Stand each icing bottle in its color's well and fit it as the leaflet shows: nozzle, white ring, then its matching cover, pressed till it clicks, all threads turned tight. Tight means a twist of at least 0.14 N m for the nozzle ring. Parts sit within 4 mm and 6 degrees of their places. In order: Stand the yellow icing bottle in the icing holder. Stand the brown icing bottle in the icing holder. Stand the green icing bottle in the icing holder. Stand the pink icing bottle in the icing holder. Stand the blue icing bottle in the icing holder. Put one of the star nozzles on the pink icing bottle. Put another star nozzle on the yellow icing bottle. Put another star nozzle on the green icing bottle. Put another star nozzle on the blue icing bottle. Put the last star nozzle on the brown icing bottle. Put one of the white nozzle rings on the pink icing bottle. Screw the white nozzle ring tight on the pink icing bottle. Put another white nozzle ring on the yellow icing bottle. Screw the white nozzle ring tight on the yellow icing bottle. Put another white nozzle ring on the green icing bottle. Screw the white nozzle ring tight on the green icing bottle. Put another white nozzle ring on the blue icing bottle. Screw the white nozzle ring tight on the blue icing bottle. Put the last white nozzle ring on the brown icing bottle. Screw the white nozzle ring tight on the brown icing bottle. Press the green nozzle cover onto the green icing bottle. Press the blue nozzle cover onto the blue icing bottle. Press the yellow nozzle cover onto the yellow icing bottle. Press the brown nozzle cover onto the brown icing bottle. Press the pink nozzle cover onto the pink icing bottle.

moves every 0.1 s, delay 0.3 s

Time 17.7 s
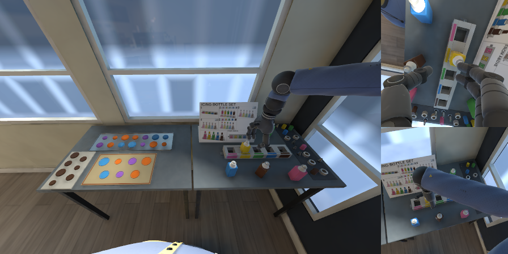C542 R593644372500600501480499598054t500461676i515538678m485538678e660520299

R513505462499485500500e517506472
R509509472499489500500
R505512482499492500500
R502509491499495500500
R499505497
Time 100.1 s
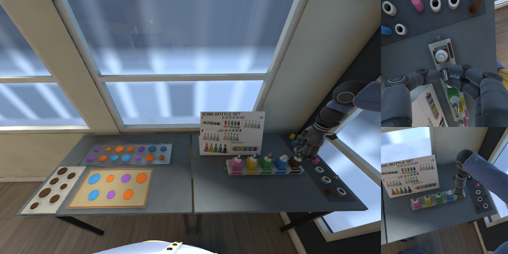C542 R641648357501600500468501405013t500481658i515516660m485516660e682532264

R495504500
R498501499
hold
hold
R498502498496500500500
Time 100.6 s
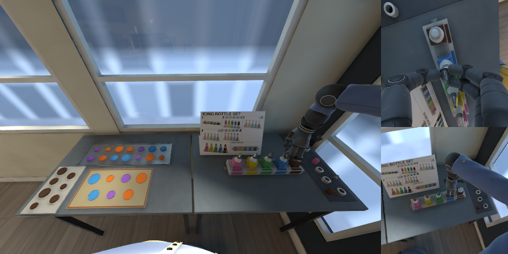C542 R632652357500600500468500405013t500481658i515516660m485516660e681533268

R498506496493500501500
R499508498494500501500
R499508499
R499506498
R499504498
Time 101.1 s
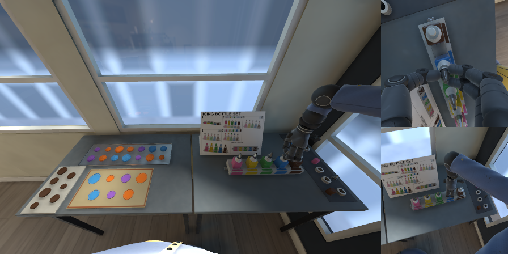C542 R632655356499600493468493406013t500481658i515516660m485516660e679534272

hold
hold
Rt500501500
R499500499i500499500m500499500
Rt500499500i500501500m500501500
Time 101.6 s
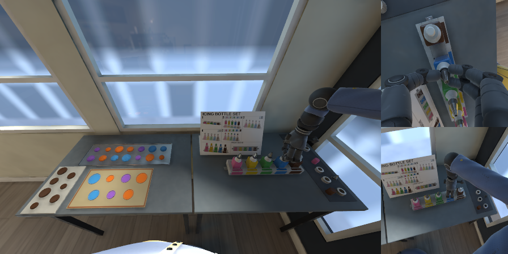C542 R632657356499600492468493406012t500481658i515516660m485516660e679535273

Rt500497500i500502500m500502500
Rt500496501i500504500m500504500
Rt500494501i500505500m500505500
Rt500490502i500508500m500508500
Rt500489503
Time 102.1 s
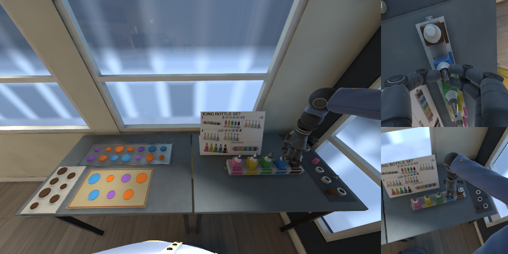C542 R632657356499600492468492406015t500480657i515518660m485518660e679535273

Rt500490503
Rt500498501
Rt500503500
Rt500504499
hold
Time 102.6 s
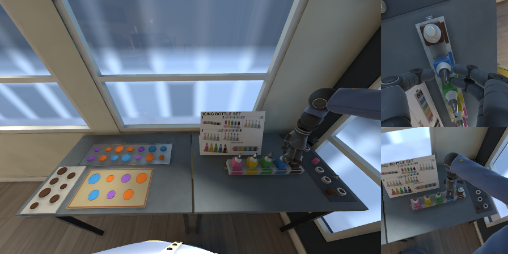C542 R632658356499600492468492406035t500468659i515526660m485526660e679535273

hold
R498487499i500499500m500499500
R499474500500501500500t500502499i500498499m500498499e500489495
R503466501500505499500t500500499i500499500m500499500e499482494
R510465502500511499500t500502499i500498499m500498499e497475493
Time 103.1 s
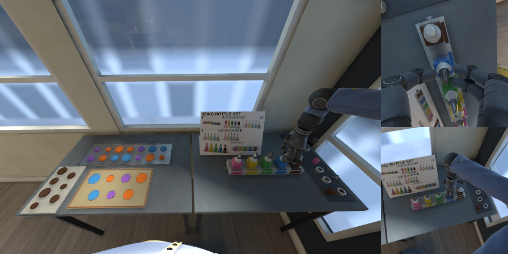C542 R632657356499600492468492406031t500472658i515526660m485526660e679535273

R524481503500524498500t500502501i500498500m500498500e501486490
R538498504501537497500t500501501i500499500m500499500e505504489
R544509503501542497500t500501500i500498500m500499500e509514486
R544511500501543497500i500499500e509516486
R543512497501543496500t500502500i500498500m500499500e509516485
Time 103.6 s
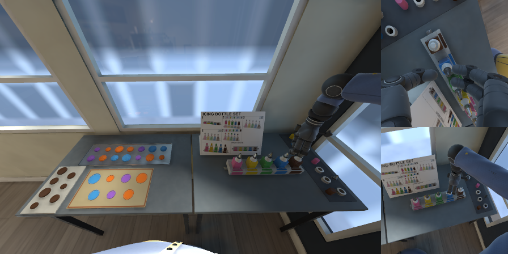C542 R641644357499600493443494418027t500474658i515524660m485524659e679526269

R541512495501542496500t500501500i500499500e508517487
R541512493501542496500t500500501i500501501m500500501e508517486
R541513491501543497500e508517484
R540515489502543497500i500501500e508518483
R540515487502543497500e507516484
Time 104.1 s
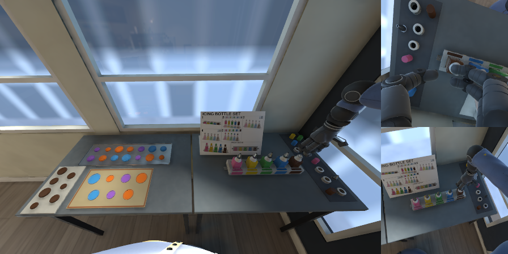C542 R667652356499600495400499494024t500476658i515522660m485523660e684535259

R539516485501543498500e506514484
R538516483501542498500
R536516482501542498500
R535518480502542498500
R532519479502541498500e505515482
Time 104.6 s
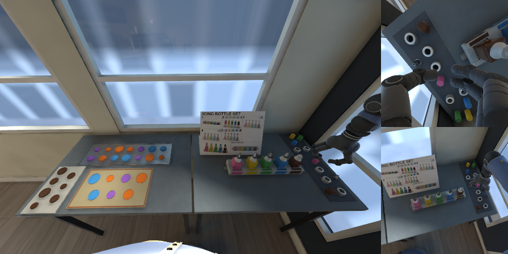C542 R690661349499600497428501570025t500475659i515523660m485523660e688543248

R527519479501538498500
R520516484501531498500
R512513489501522499500
R505508494501513500500
R501504497500506500500
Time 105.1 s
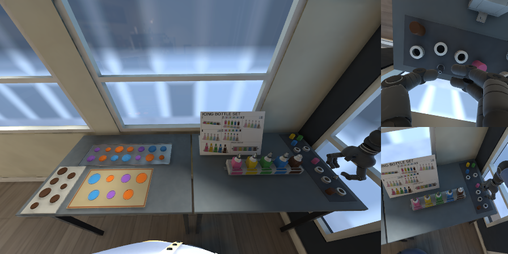C542 R705672340500600499489501599025t500475659i515523660m485523660e690550240

R499500499500502499500
hold
hold
hold
R500507499
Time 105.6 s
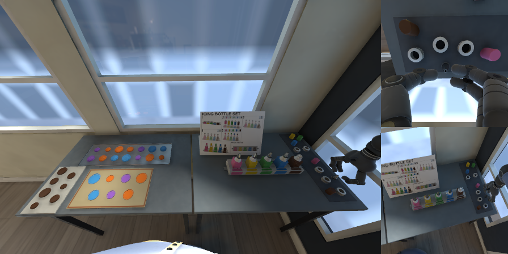C542 R708676338500600500507500600025t500475659i515523660m485523660e691553237

R500516499
R499520499
R499518500
R499514499
R499509498
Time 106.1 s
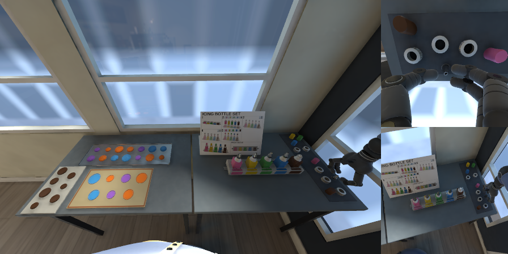C542 R708682338500600500506500600025t500475659i515523660m485523660e691555239

R499505499
R499502500
hold
R499500499
hold
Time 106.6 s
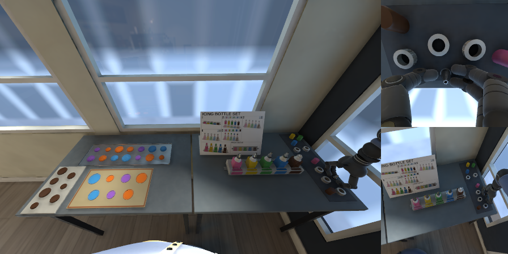C542 R709687338500600500506500600025t500475659i515523660m485523660e691557240

hold
Rt500505500i500496501m500495501
Rm500495500
Rt500505500i500495500
Rt500504500i500495500m500495500
Ri500495500m500495500
Rt500503500i500495500m500495500
Rt500498500i500501500m500495500
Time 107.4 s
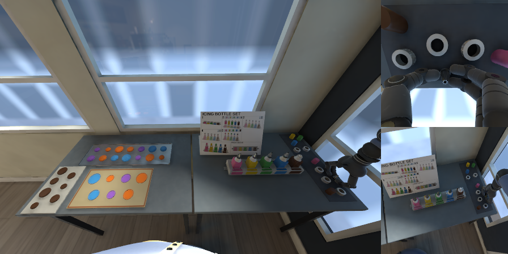C542 R709687338500600500506500600017t500480659i515520660m485519660e691557240

Ri500501500m500494500
hold
Rm500494500
Rm500495500
Rm500495500
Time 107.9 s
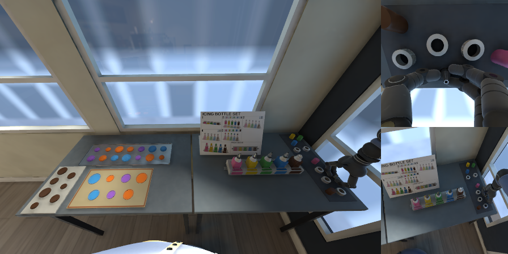C542 R709687338500600500506500600013t500480659i515518660m485515660e691557240

Rt500502499i500499499m500499499
Rt500503499i500498499
R499497498
R499490498m500499500
R493482500t500502499i500497499
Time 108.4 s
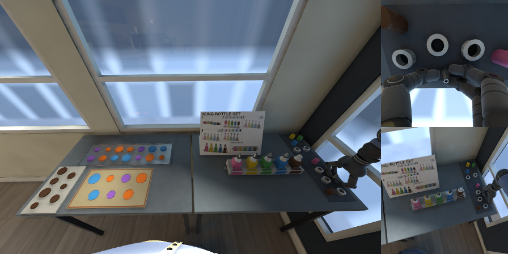C542 R709687338500600500506500600011t500480658i515518660m485510660e691557240

R483475504
R473472508t500503499i500496499
R465470512e498490509
R460469513
R459469513
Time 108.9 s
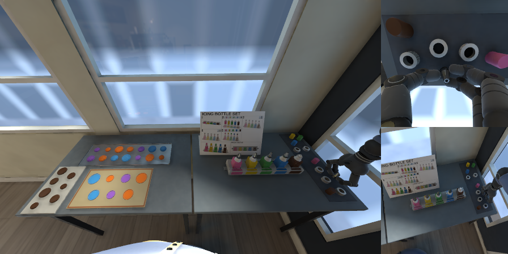C542 R704680339501600500507500600010t500481658i515518660m485510660e691554239

R459471512
R459471513e497490514
R458473513e495486519
R457474514e494479520
R457476514e493481522
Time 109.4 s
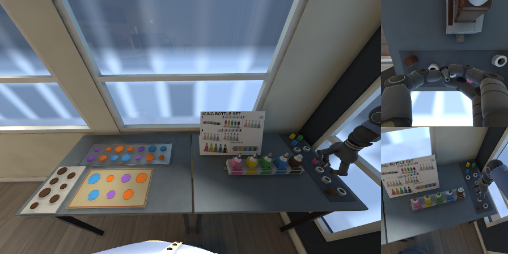C542 R685665346501600500507500600009t500482658i515517660m485509660e690550242

R458478513e493487522
R463485510t500502500m500499500e494493519
R471493508e495498517
R481499505t500501500e497500511
R491502502
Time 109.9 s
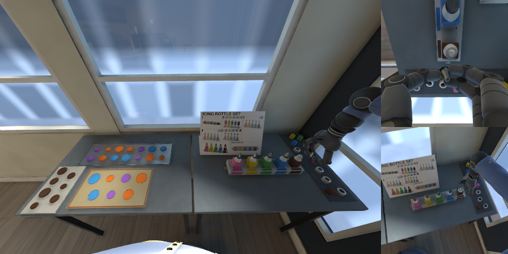C542 R662652353501600500506500600009t500482658i515517660m485509660e687540252

R497502500
hold
hold
hold
R500502499506500502500
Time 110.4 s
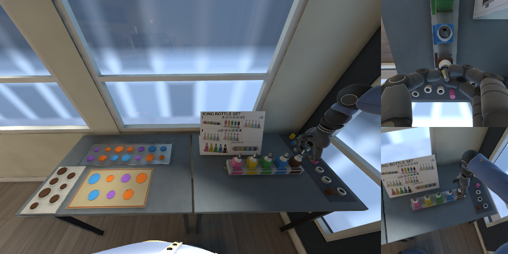C542 R654652356500600500506500600009t500482659i515517660m485509660e685539258

R501505499511500503500
R502507498508500502500
R500507499
R498507500501500500500
R498505500
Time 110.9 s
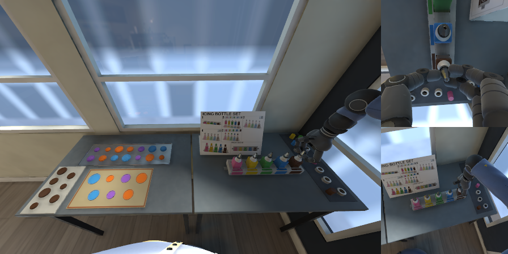C542 R654654356498600509507491599009t500482659i515517660m485509660e688542250

hold
hold
hold
Ri500499500
Rt500499500i500501500m500501500
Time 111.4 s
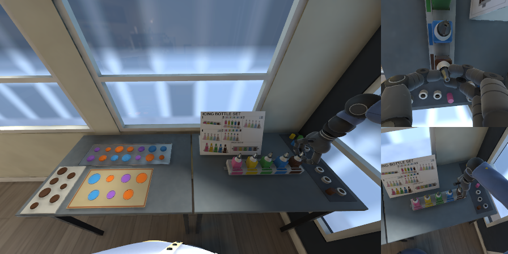C542 R654657357497599510507490599008t500482658i515517660m485509660e688544249

Rt500497500i500502500m500503500
Rt500496500i500504500m500504500
Rt500495500i500505500m500505500
Rt500490501i500511500m500515500
Rt500494501i500506500
hold
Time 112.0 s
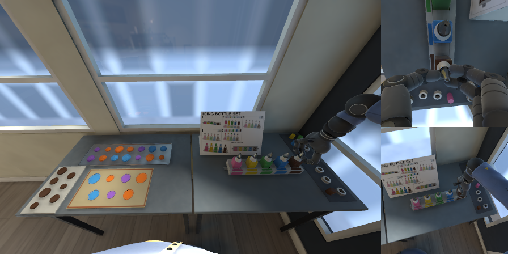C542 R654657357497599510507490599012t500480658i515519660m485511660e688544249

hold
hold
hold
hold
hold
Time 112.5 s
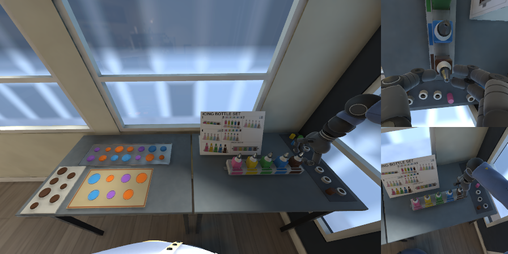C542 R654657356497599510507490599032t500472659i515527660m485526660e688544249

R499494499
R499490499
R498492500
hold
R499498499
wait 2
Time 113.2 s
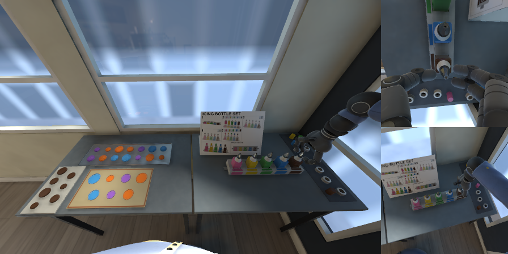C542 R654655357497599511507490599032t500472659i515527660m485526660e688544248

Rt500493507i500507507m500507507
Rt500473518i500527517m500527517
Rt500455519i500549519m500549519
Rt500451511i500554510m500554510
Rt500467502
Rt500479497i500517497m500518497
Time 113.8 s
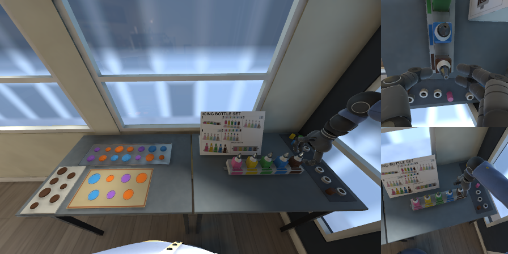C542 R654655356497599510507490599065t500455673i515544673m485543673e688544248

hold
Rt500495498m500502499
R499497499t500503499i500496500m500496500
R499487499t500512500i500488500m500488500
R499476500t500512500i500488500m500488500e499491499
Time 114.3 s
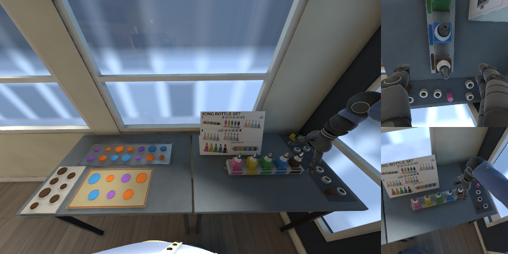C542 R654655356497599510507490599152t500408677i515590678m485590678e688544248

R498464500t500510499i500489499m500490499e499487497
R498454500t500507499i500489499m500490499e499487496
R499450499t500506500i500489500m500489500e498486498
R499448500499498499500t500506500i500488500m500488500e497482500
R498449506499490498500t500507500i500487500m500487500
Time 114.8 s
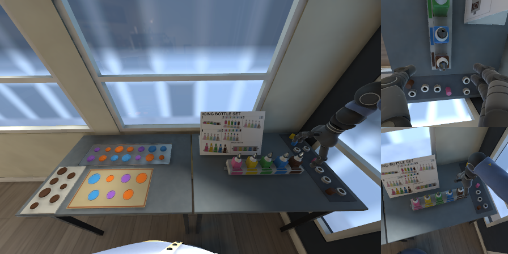C542 R654640356497599511507489599127t500424677i515573678m485574678e688539246

R498453514499480498500t500508500i500488500m500488500e492476514
R500468529498473497500t500508500i500488500m500488500e485465529
R503486542498469497500t500508500i500488500m500488500e477458542
R508503546499468497500t500509500i500488500m500488500e477471545
R513515543500469497500t500510500i500488500m500488500e482490541
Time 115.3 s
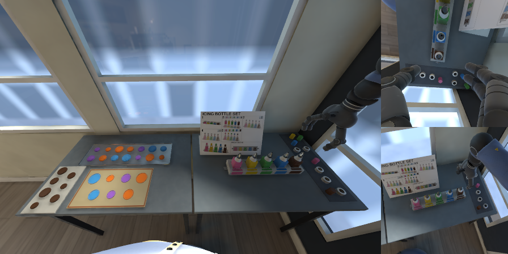C542 R654617361497599510485490598101t500433677i515556678m485557678e686529249

R518525537500469497500t500510500i500488500m500488500e485502539
R522530533500468497500t500510500i500488500m500488500e487510537
R524533528500468497500t500511500i500495500m500495500e491518531
R526535523500468497500t500512500i500495500m500495500e491518529
R529537517500468498500t500512500i500497500m500496500e491517526
